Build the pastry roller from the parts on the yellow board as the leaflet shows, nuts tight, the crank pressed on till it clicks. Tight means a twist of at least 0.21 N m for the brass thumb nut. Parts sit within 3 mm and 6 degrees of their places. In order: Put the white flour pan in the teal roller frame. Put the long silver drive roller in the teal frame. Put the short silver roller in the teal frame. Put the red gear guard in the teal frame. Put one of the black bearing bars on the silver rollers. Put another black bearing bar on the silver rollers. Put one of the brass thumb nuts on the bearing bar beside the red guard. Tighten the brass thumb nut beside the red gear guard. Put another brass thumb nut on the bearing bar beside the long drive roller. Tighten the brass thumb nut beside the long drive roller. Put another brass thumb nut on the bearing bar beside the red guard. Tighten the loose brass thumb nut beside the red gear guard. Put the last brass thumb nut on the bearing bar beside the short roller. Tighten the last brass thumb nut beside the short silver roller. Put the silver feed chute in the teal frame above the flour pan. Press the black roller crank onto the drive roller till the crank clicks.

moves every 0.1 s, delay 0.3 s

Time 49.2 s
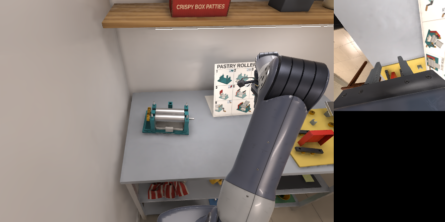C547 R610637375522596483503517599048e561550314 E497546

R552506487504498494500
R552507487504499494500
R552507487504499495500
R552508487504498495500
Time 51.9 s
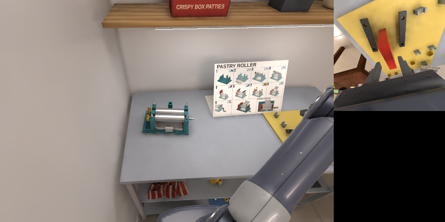C547 R677652359542591501496501600048e591566308 E497546

hold
R499499499500500501460
R499499499500500501460
R499500499500500500460
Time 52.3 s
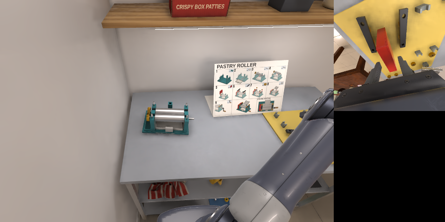C547 R678654360542591501496501600048e593569309 E497546

R499499500500500500463
R499499500
hold
hold
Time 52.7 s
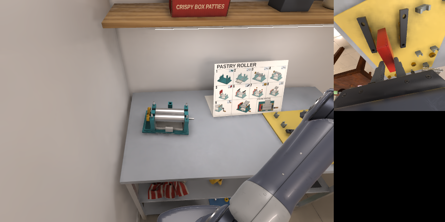C547 R678654360541591501496501600025e593569309 E497546

hold
R499490499
R497480500500499500500
R486471502500495499500
R473467504500492499500
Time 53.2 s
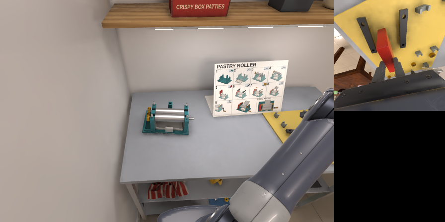C547 R678653359541591501496501600025e593569309 E497546

R461469506500490500500
R454476508500490501500
R450481509500489500500
R448483509500489500500
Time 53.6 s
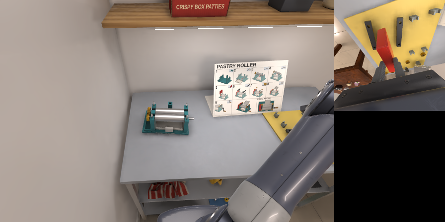C547 R668640362542591505485501599025e584557305 E497546

R448485508500489501500
R447487508500488501500
R448489509500488500500
R447489509500488500500
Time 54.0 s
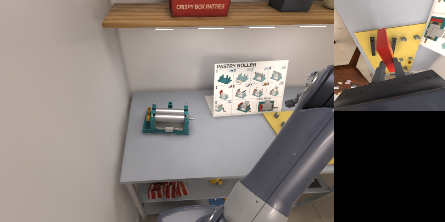C547 R645633366540591512469501595025e570546301 E497546

R448490509500488501500
R448491509500488501500
R448492509500488501500
R447492509500488500500
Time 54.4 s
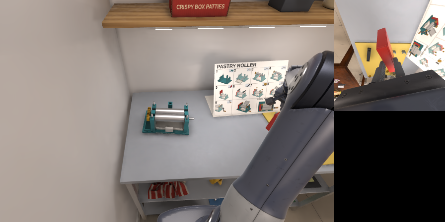C547 R622629370537591520452501588025e558538295 E497546

R446493509500487500500
R447493509500487501500
R446493509501487501500
R447494509501487501500
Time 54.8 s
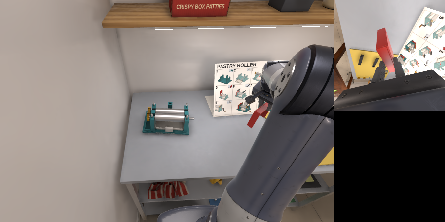C547 R599625375533591526436501577025e549534291 E497546

R446495509500487500500
R447495509500488500500
R447495509500488501500
R446495509500487501500
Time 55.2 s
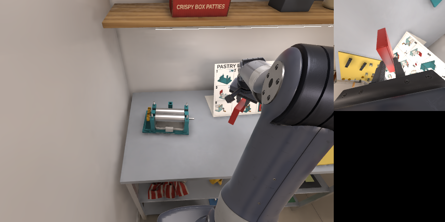C547 R575623379527591533422501563025e541532287 E497546

R446495509500487501500
R447495509500487501500
R446495509500488500500
R447496508500488500500
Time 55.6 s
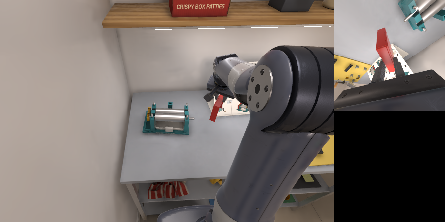C547 R552621383520591537412501547025e536531285 E497546

R446497509500488501500
R447497509500488501500
R446497508500488501500
R447497508501489501500
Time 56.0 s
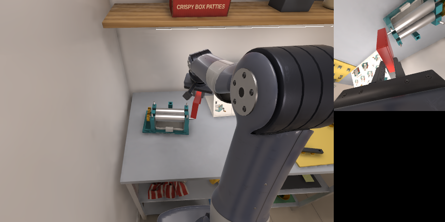C547 R528619387513591540405501530025e531532287 E497546

R447498508501489500500
R447498508500490500500
R447499508500493501500
R449500508
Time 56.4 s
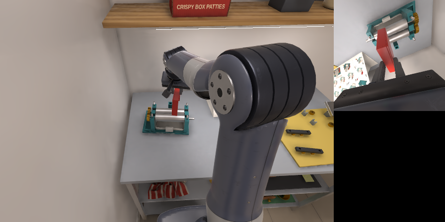C547 R504619391506591542401501513025e524534292 E497546

R453503507
R460508506
R475517504
R489525501
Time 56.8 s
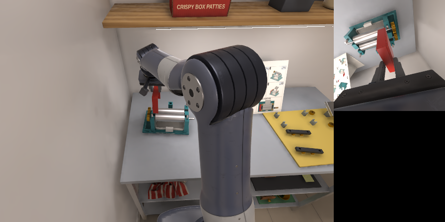C547 R484619395503591542400500507025e518537297 E497546

R496529499501499499500
R497530498501499497500
R496532497502500495500
R496533497503501493500
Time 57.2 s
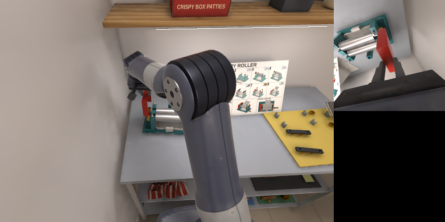C547 R474629396504591542400501507025e510543304 E497546

R497529497504500493500
R498521498503500495500
R500510498
R501502499
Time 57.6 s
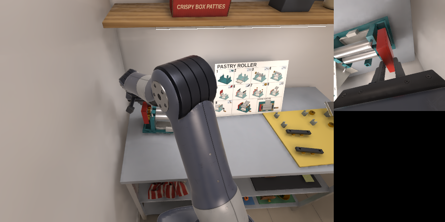C547 R472644396512588546401510507025e504548308 E497546

R502498499500500500500
hold
hold
hold
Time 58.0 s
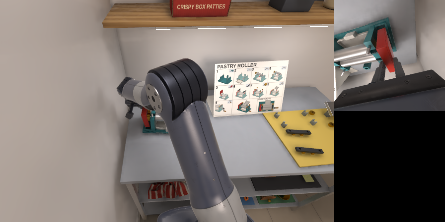C547 R472646395514587546401512507025e503549309 E497546

R502499499
R503499499
hold
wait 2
R501502498501500499500
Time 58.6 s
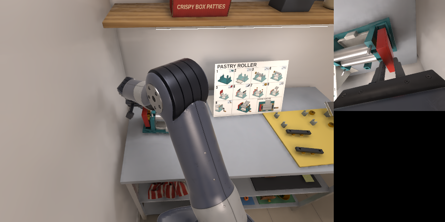C547 R472646395514587546401512507025e503549309 E497546

R500506497
R500507497
R501504498
R500502498
R499501497
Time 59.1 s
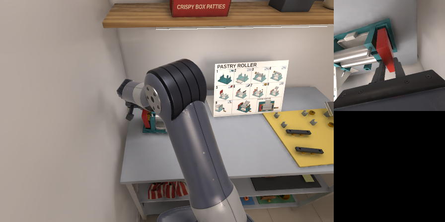C547 R472649395515587547401513507025e502549309 E497546

R501501498499500502500
R504502499499500504500
R506504501498500506500
R506505502497500507500
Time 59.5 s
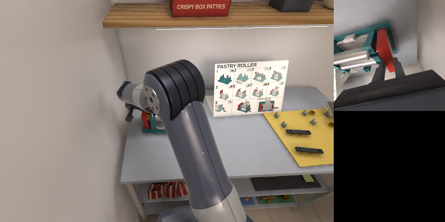C547 R472650394514587547401512507025e502550309 E497546

R506504502497500506500
R506503502498500505500
R504502502
R502500501499500501500
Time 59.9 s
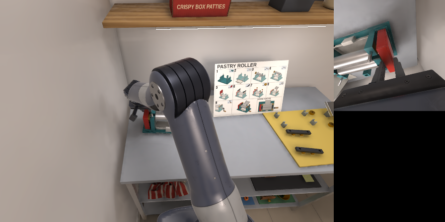C547 R474652395506590543400504507025e505549311 E497546

R501499499
hold
R501499499501500500515
hold
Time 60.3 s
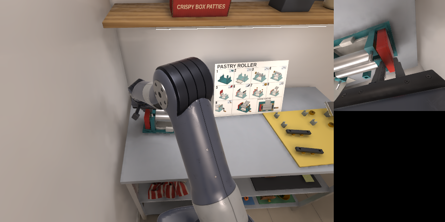C547 R475653396504591542400501507025e506549312 E497546

hold
hold
R501498498
R501491495
